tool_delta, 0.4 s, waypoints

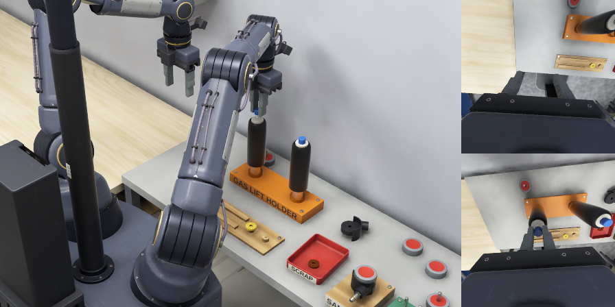R 84 1002 1606, 0 100 0, 71 0 -70, 17. L -119 955 1637, 0 100 1, 71 0 -70, 66. Base. Camera 1240, 1 58 81, 100 -1 0

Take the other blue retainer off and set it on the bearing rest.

R500500490500500499483 L501500501500499499500 B500500500
